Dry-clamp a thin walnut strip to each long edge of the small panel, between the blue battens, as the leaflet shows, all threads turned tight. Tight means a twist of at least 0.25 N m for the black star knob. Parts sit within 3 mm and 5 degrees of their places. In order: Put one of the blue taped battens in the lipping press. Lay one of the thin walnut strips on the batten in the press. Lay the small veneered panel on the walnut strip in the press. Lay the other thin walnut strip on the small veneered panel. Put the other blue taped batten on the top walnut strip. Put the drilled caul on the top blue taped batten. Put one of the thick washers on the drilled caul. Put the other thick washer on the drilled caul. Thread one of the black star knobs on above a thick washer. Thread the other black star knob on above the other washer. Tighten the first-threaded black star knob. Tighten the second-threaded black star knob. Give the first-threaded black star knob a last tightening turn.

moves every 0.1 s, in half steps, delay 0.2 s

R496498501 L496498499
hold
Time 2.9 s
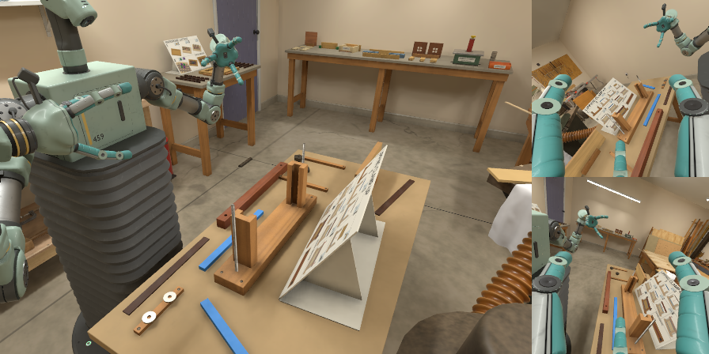C529 R423553406555507583581521445142t500418647i571541647m429541647e372616360 L465555544520507402402502480142t500582647i571459647m429459647e433617599

hold
R498498498
L498496500
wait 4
R498500502t500501500i499500500m501500500
R514510515497502507500t500509500i492496500m508496500
R534524531495502513500t500512500i490494500m510494500
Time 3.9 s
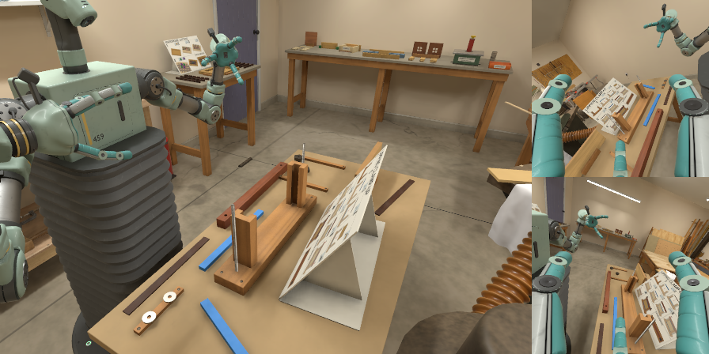C529 R423553405555507583581521445142t500418647i571541647m429541647e372616360 L465554544520507402402501480142t500582647i571459647m429459647e433617599

R558542548491504525500t500511500i491494500m509494500
R575558561489508533500t500508499i491495499m509495499
R582570564486512540500t500506500i491495500m509495500e538484506
R581574560485514542500t500505500i491495500m509495500e543482507
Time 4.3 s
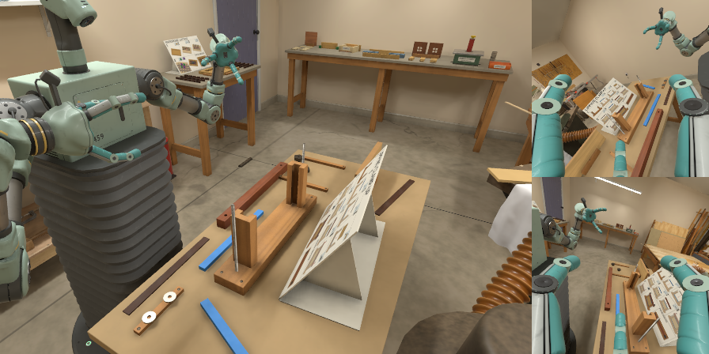C529 R429558410555514582578527443123t500431647i560535647m440535647e374616360 L465554544520507402402502480142t500582647i571459647m429459647e433617599

R575576551483516545500t500506500i490494500m510494500e542478505
R569574544483518545500t500507500i490494500m510494500e542472505
R566572536483522543500t500508500i490494500m510494500 L496498499
R562570531485524542500t500508500i490494499m510494499
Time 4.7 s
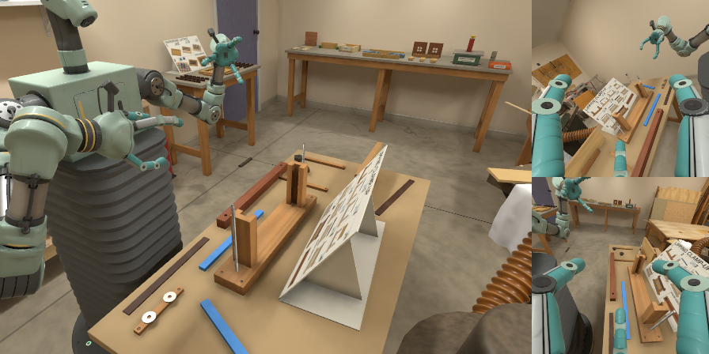C529 R442570420555533576566538436101t500438647i549528647m451528647e380613361 L465554545520507402402501480142t500582647i571459647m429459647e433617599

R559566526484526540500t500508500i490494495m510494495
R556564522484528540500t500508500i490494491m510494491
R553560517484528538500t500508500i489494487m511493487
R553558515486530538500t500511495i491495490m509495490
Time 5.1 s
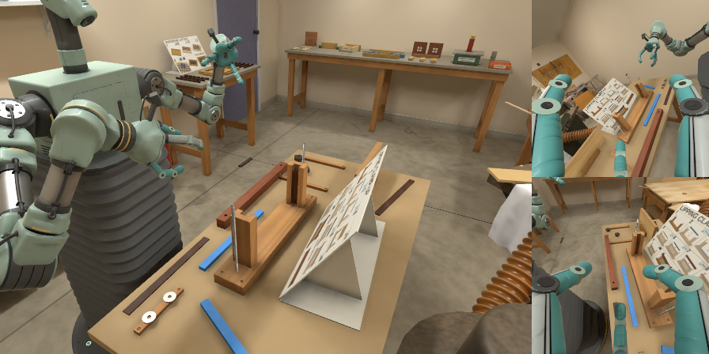C529 R453582425554552566547546425074t500448647i536521644m464521644e386609362 L465555545520507402402501480142t500582647i571459647m429459647e433617599

R552554511486532536500t500512491i497498494m503498494
R550550511487534534500t500512488i498499498m502499498e552470521
R549546509487536532500t500511492i498499499m502499499e555470527
R547542510486538530500t500507500i493496498m507496498
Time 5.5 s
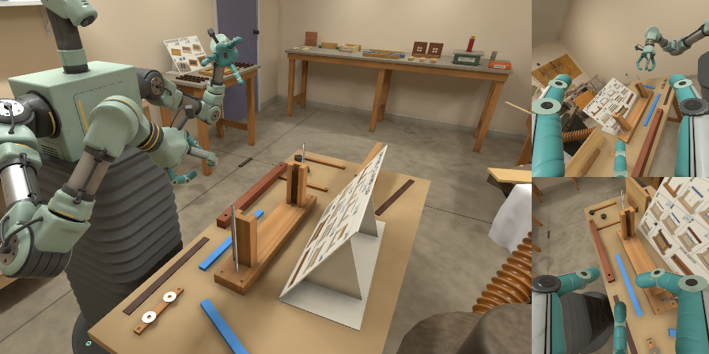C529 R462592427551568553524547415051t500462640i527515633m473515633e393603364 L465555545520507402402501480142t500582647i571459647m429459647e433617599

R547538510486540530500t500496505i499500500m501500500
R549536509488540527500t500498501i501501501m499501501
R550532511489542525500t500501494m497502501e551450527
R550530511489542523500t500505495i496498498m504498498e549444526
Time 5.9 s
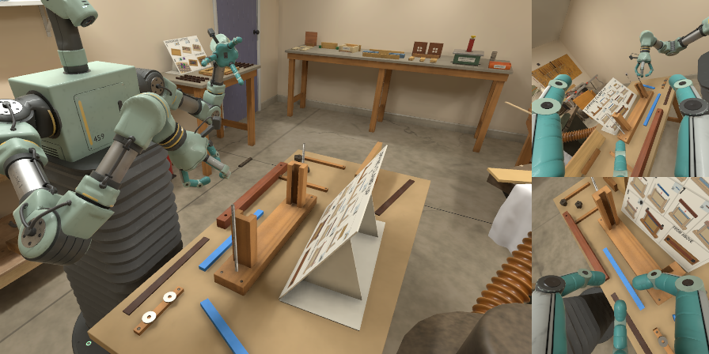C529 R469599428548579539502544410040t500468638i523513631m477513632e402598368 L465555545520507402402501480142t500582647i571459647m429459647e433617599

R552526513488544521500t500500498i501500500m499500500e552438531
R553526517490546519500t500500499i498499499m501499499e554442539
R558528520491546516500t500501499i503501501m497502501e553444543
R559532524493548516500m498501501e555444551
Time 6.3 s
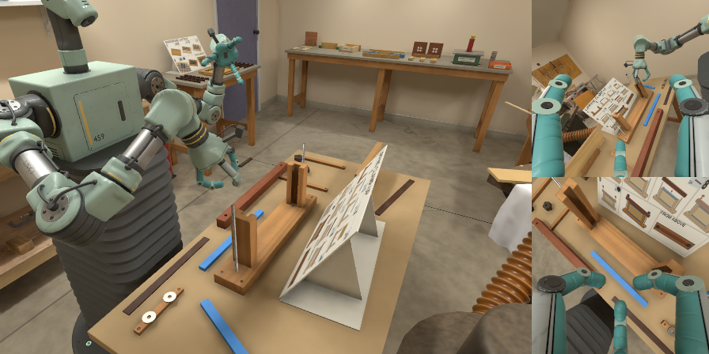C529 R477605429543587524475537410040t500469634i523514632m477513631e410590372 L465555545520507402402501480142t500582647i571459647m429459647e433617599

R561544527495548513500e552456556
R558556530496548511500e551466562
R545576535501546514500e545484562
R527590537504544518500e537488555
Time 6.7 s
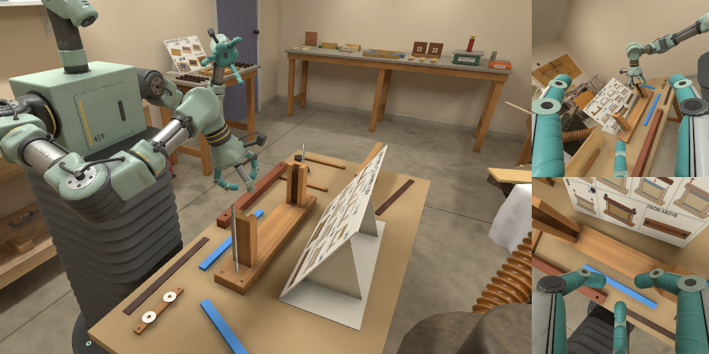C529 R488612433538592508447529420043t500470633i526515632m474515633e418581379 L465555545520507402402501480142t500582647i571459647m429459647e433617599

R497600533506538525500e527504545
R469602527505532532500
R447602520504528538500
R436600515505526540500
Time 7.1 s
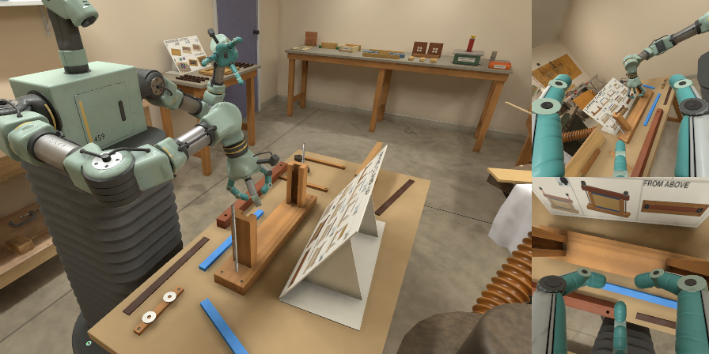C529 R492626439529596501427523435043t500470633i526515632m474515633e425579388 L465555545520507402402501480142t500582647i571459647m429459647e433617599

R436594506502522538500
R441586503501518533500
R457572501499514523500
R471558500
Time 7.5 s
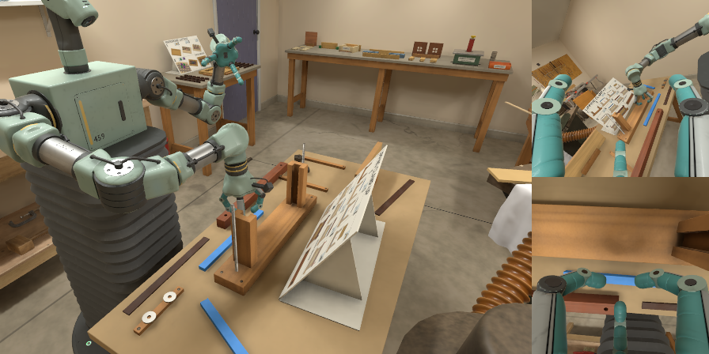C529 R482642441508600500416507447043t500470633i526515632m474515633e426585392 L465555545520507402402502480142t500582647i571459647m429459647e433617599

R485536499
hold
R496506499
hold
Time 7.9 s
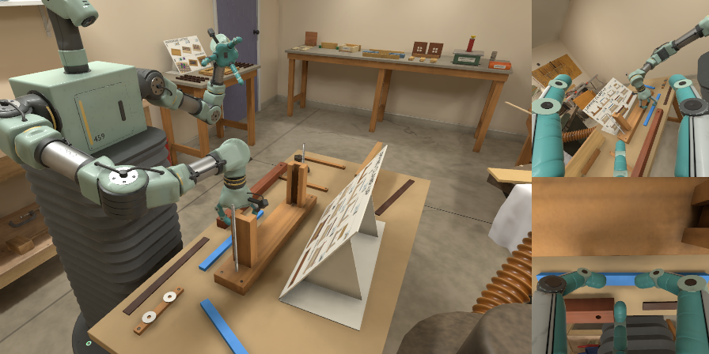C529 R478652441500600500413500451043t500470633i526515632m474515633e425590394 L465555545520507402402501480142t500582647i571459647m429459647e433617599

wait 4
R498496498
R496494499
hold
R496494499
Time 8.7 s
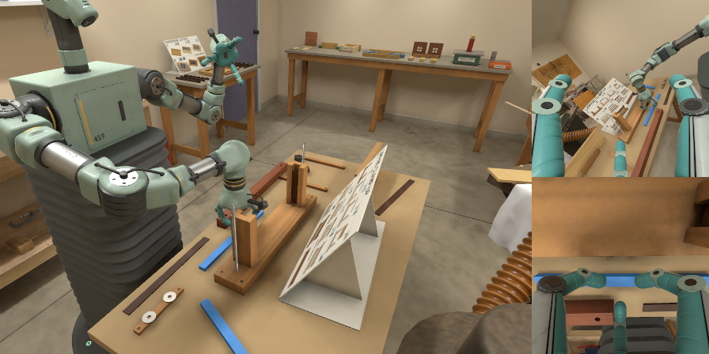C529 R478652441500600500413500451043t500470633i526515632m474515633e425591394 L465555545520507402402501480142t500582647i571459647m429459647e433617599

hold
hold
hold
R494516499502500502500
R489534498
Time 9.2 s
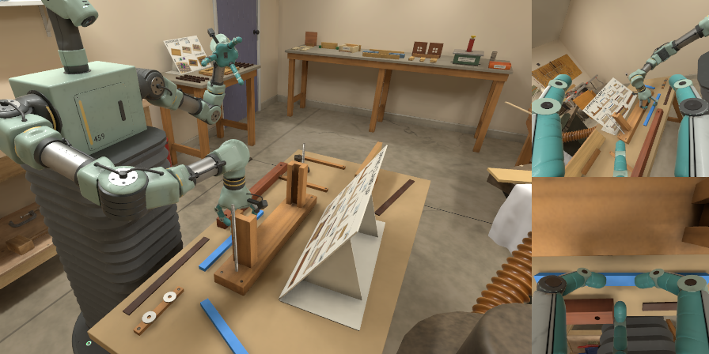C529 R477652441500600500413500451043t500470633i526515632m474515633e425591393 L465555545520507402402501480142t500582647i571459647m429459647e433617599

R489548498
R491546498
R496538499
R496530501
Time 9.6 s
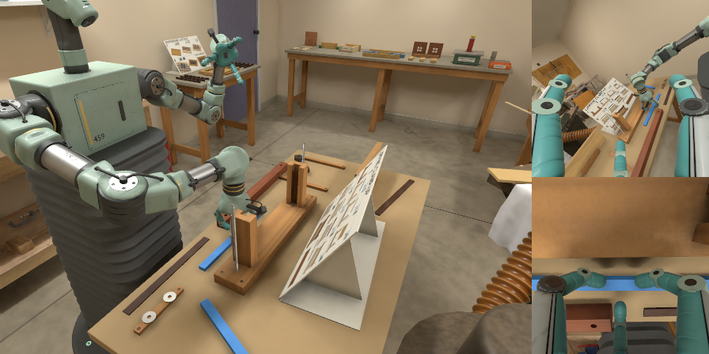C529 R477656441499600501413500451043t500470633i526515632m474515633e424594393 L465555545520507402402501480142t500582647i571459647m429459647e433617599

R498518500
hold
hold
R496502499t500499500
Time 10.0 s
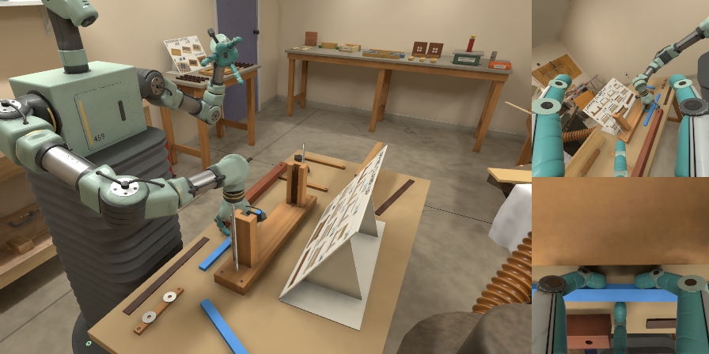C529 R476662441500600501413500451043t500471633i526515632m474515633e424597394 L465555545520507402402501480142t500582647i571459647m429459647e433617599

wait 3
Rt500506500i496498500m504498500
hold
hold
Rt500503501i496498501m504498501
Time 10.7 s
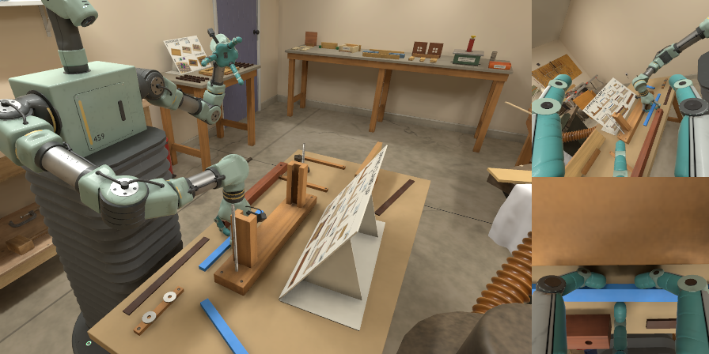C529 R476662441500600501413500451042t500471632i525514632m475514632e423597394 L465555545520507402402501480142t500582647i571459647m429459647e433617599

Rm504498501
Rt500502501i497498501
Rt500503500i496498500m499500500
Rt500504500i499500500m499500500
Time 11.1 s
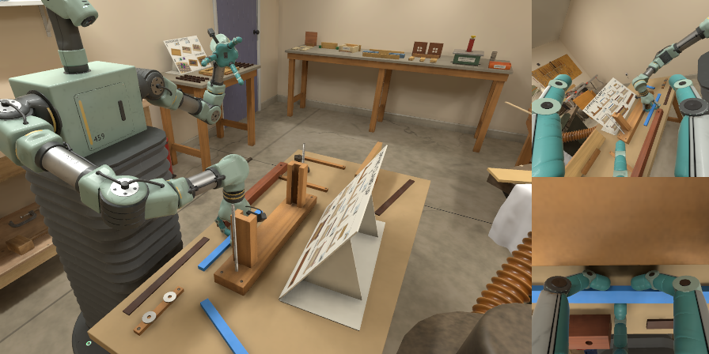C529 R476662441500600501413500451032t500476632i521512632m479512632e423597394 L465555545520507402402501480142t500582647i571459647m429459647e433617599

Rt500500499i499500499m502499499
Rt500500499i497499499m506497498
R496498499i497498499
R496492499
R498486498
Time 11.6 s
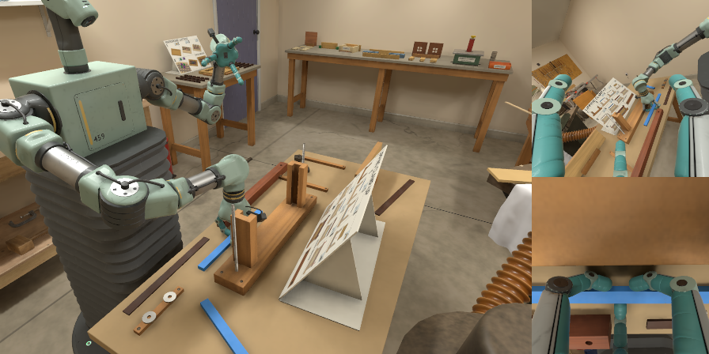C529 R476662441500600501413500451029t500479632i519511632m479512632e423597394 L465555545520507402402501480142t500582647i571459647m429459647e433617599

R498480498t500501499i497500499
R498476500e502494502
R496472501
R498474500i497501499
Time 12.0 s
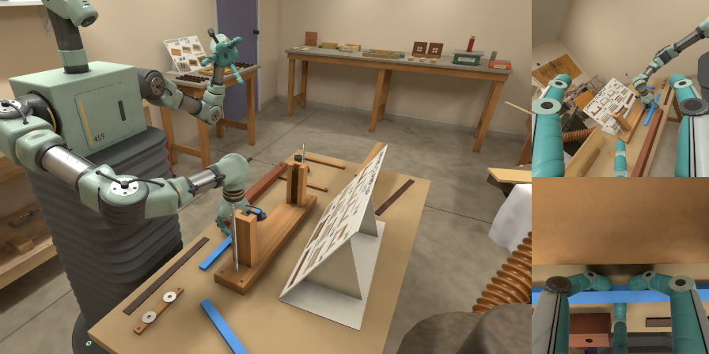C529 R476661441500600501413500451027t500478632i519509632m481511632e424596394 L465555545520507402402501480142t500582647i571459647m429459647e433617599

R498480498t500501500
hold
hold
hold
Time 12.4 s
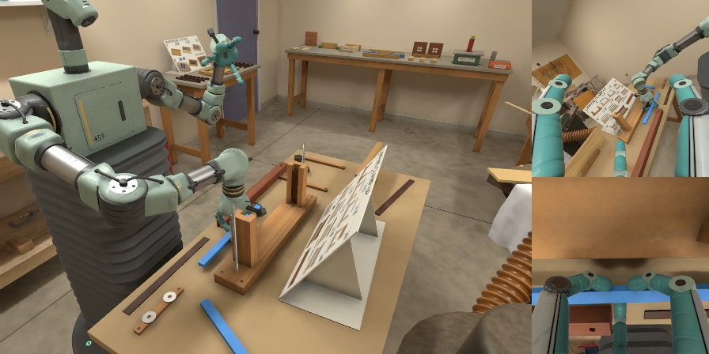C529 R476658441500600501413500451027t500478632i518509632m481511632e424595394 L465555545520507402402501480142t500582647i571459647m429459647e433617599

hold
hold
Rm504497498
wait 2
R494470499
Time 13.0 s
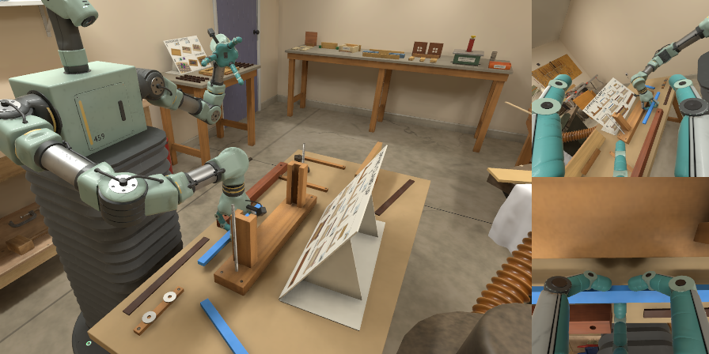C529 R476657441500600501413500451027t500478632i518510632m480511633e424595393 L465555545520507402402501480142t500582647i571459647m429459647e433617599

R487442497500500498500
R459418489
R426412480
R391432471
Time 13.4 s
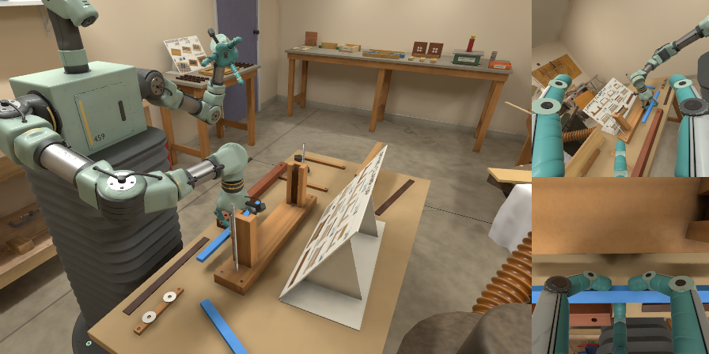C529 R476652441500600501413500451027t500478632i518510632m480511633e424593393 L466555545520507402402501480142t500582647i571459647m429459647e433617599

R369456464
R357484458i497499498m505498498e432512417
R354500453
R358512442
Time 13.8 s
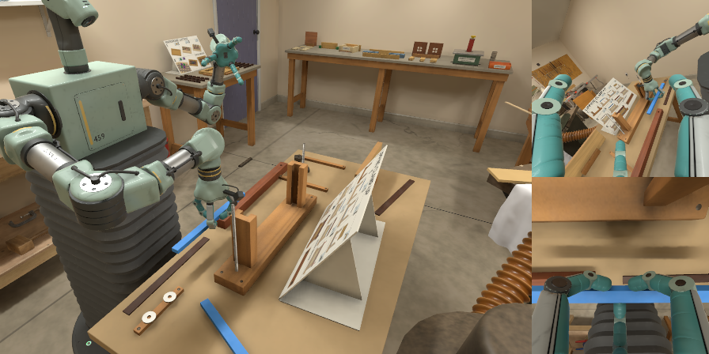C529 R460642437501600500413501451027t500478632i518510632m480511633e419587381 L465555545520507402402502480142t500582647i571459647m429459647e433617599

R365516428i497500499
R383518407m504498498
R401520389
R428520373
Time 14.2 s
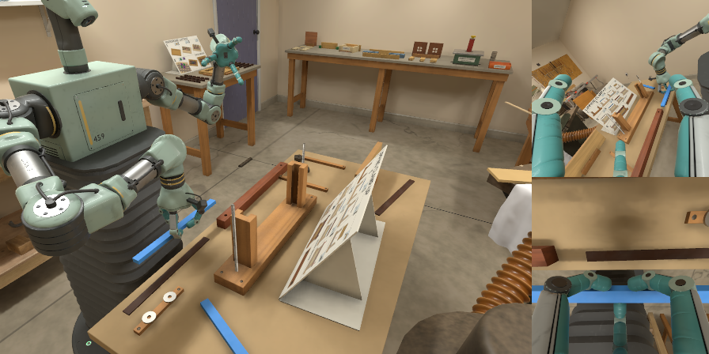C529 R438644427501600500413501451027t500478632i518509632m480511633e405590368 L465555545520507402402501480142t500582647i571459647m429459647e433617599

R451518365
R469516372
R480514384
R485510405
